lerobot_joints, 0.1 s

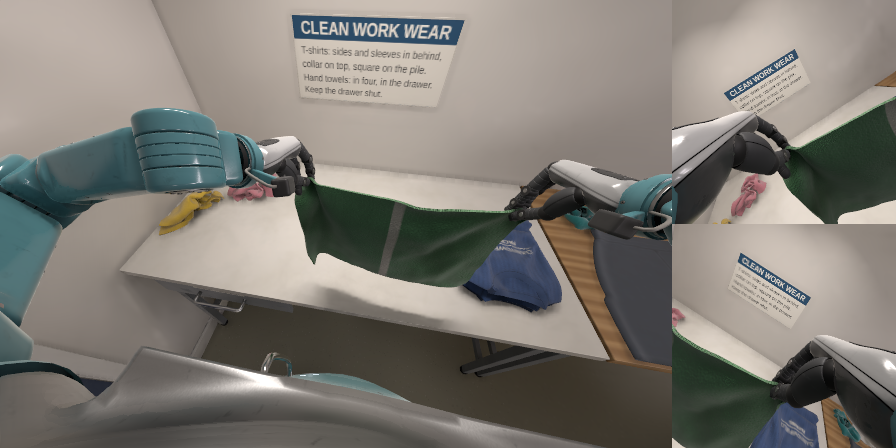R joints 29 43 -3 144 46 -99 47, 408 -239 1263, 26 22 -94, 97 -1 26, 0, tips 15 38 125, 21 50 125, 3 49 127. L joints 74 50 -63 144 42 -90 85, 406 128 1261, 24 -24 -94, -97 1 -25, 0, tips 16 -59 118, 22 -68 124, 5 -37 120. Torso joints 484. Base. Head 10 50. Camera 99 14 1536, 63 11 -77, 18 -98 0
{"right_j1.pos": 29.2, "right_j2.pos": 43.5, "right_j3.pos": -3.2, "right_j4.pos": 143.8, "right_j5.pos": 46.1, "right_j6.pos": -98.8, "right_j7.pos": 46.8, "right_grip.pos": 0, "right_thumb_x.pos": 15.3, "right_thumb_y.pos": 38.5, "right_thumb_z.pos": 124.7, "right_index_x.pos": 21.2, "right_index_y.pos": 49.7, "right_index_z.pos": 125.4, "right_middle_x.pos": 3.2, "right_middle_y.pos": 48.8, "right_middle_z.pos": 126.6, "left_j1.pos": 73.6, "left_j2.pos": 50.5, "left_j3.pos": -62.7, "left_j4.pos": 143.9, "left_j5.pos": 42.5, "left_j6.pos": -90.0, "left_j7.pos": 85.2, "left_grip.pos": 0, "left_thumb_x.pos": 15.8, "left_thumb_y.pos": -58.5, "left_thumb_z.pos": 118.3, "left_index_x.pos": 21.7, "left_index_y.pos": -67.9, "left_index_z.pos": 124.3, "left_middle_x.pos": 5.3, "left_middle_y.pos": -36.6, "left_middle_z.pos": 119.7, "t1.pos": 483.7, "forward.pos": 0.0, "left.pos": 0.0, "turn_left.pos": 0.0, "pan.pos": 10.1, "tilt.pos": 50.0}

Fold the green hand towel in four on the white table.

{"right_j1.pos": 29.3, "right_j2.pos": 43.5, "right_j3.pos": -3.3, "right_j4.pos": 143.8, "right_j5.pos": 46.1, "right_j6.pos": -98.9, "right_j7.pos": 46.9, "right_grip.pos": 0, "right_thumb_x.pos": 19.9, "right_thumb_y.pos": 76.2, "right_thumb_z.pos": 104.4, "right_index_x.pos": 18.1, "right_index_y.pos": 24.1, "right_index_z.pos": 111.5, "right_middle_x.pos": 5.6, "right_middle_y.pos": 34.0, "right_middle_z.pos": 117.7, "left_j1.pos": 73.6, "left_j2.pos": 50.5, "left_j3.pos": -62.7, "left_j4.pos": 143.7, "left_j5.pos": 42.5, "left_j6.pos": -89.8, "left_j7.pos": 85.0, "left_grip.pos": 0, "left_thumb_x.pos": 19.9, "left_thumb_y.pos": -76.2, "left_thumb_z.pos": 106.6, "left_index_x.pos": 20.7, "left_index_y.pos": -49.3, "left_index_z.pos": 118.1, "left_middle_x.pos": 5.6, "left_middle_y.pos": -35.4, "left_middle_z.pos": 118.9, "t1.pos": 483.7, "forward.pos": 0.0, "left.pos": -0.1, "turn_left.pos": 0.0, "pan.pos": 10.1, "tilt.pos": 50.0}
